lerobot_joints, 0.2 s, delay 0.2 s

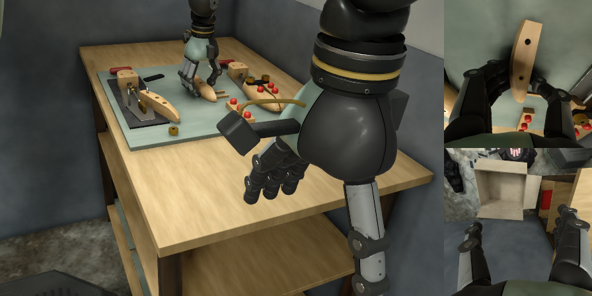R joints 6 120 -21 106 -67 25 15, 376 -570 220, 0 0 -100, 0 100 0, 126, tips 0 -75 145, 23 74 147, 0 74 147, -23 74 147. L joints 100 25 -124 91 -61 7 -19, 566 172 31, 0 1 -100, 99 10 0, 28, tips 0 24 144, 23 -21 147, 0 -21 146, -23 -19 146. Torso joints 746. Base. Camera 181 -767 467, 38 76 -53, 91 -41 6
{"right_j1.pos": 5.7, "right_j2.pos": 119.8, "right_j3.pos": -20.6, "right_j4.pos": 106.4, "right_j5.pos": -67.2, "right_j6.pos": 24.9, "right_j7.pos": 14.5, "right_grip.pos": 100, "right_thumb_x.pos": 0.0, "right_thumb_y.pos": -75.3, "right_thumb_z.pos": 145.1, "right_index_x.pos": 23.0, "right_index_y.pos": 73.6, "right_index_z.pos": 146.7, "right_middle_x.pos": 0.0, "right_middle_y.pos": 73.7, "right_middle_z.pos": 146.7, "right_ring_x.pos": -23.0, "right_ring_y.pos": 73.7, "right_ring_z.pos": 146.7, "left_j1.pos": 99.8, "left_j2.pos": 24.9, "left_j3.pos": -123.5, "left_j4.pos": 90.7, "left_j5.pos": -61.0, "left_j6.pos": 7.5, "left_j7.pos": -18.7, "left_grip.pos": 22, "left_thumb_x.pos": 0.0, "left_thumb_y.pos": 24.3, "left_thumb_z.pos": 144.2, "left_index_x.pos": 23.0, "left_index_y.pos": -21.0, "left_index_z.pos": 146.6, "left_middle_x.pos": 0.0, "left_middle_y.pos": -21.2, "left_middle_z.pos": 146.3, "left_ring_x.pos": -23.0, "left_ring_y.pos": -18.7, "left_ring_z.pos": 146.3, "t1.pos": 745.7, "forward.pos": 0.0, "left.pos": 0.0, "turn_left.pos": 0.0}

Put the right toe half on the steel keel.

{"right_j1.pos": 5.8, "right_j2.pos": 119.8, "right_j3.pos": -20.7, "right_j4.pos": 106.4, "right_j5.pos": -67.2, "right_j6.pos": 24.8, "right_j7.pos": 14.5, "right_grip.pos": 100, "right_thumb_x.pos": 0.0, "right_thumb_y.pos": -75.3, "right_thumb_z.pos": 145.1, "right_index_x.pos": 23.0, "right_index_y.pos": 73.6, "right_index_z.pos": 146.8, "right_middle_x.pos": 0.0, "right_middle_y.pos": 73.6, "right_middle_z.pos": 146.8, "right_ring_x.pos": -23.0, "right_ring_y.pos": 73.6, "right_ring_z.pos": 146.8, "left_j1.pos": 100.2, "left_j2.pos": 25.1, "left_j3.pos": -123.3, "left_j4.pos": 91.3, "left_j5.pos": -61.4, "left_j6.pos": 7.6, "left_j7.pos": -18.5, "left_grip.pos": 10, "left_thumb_x.pos": 0.0, "left_thumb_y.pos": -10.1, "left_thumb_z.pos": 126.7, "left_index_x.pos": 23.0, "left_index_y.pos": -1.1, "left_index_z.pos": 138.6, "left_middle_x.pos": 0.0, "left_middle_y.pos": -1.4, "left_middle_z.pos": 139.5, "left_ring_x.pos": -23.0, "left_ring_y.pos": -0.8, "left_ring_z.pos": 139.5, "t1.pos": 745.7, "forward.pos": 0.0, "left.pos": 0.1, "turn_left.pos": 0.0}
